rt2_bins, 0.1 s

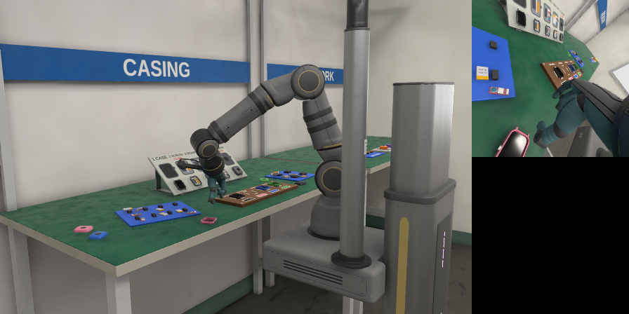R 372 137 47, 1 0 -100, 33 -95 0, 34, tips 13 7 92, 13 71 93, 5 37 62. Base. Camera -432 1001 364, 64 -76 -15, -77 -64 -2

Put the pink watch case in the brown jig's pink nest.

0 125 136 125 128 129 132 148 128 128 128 128 128 128 128 128 128 128 128 128
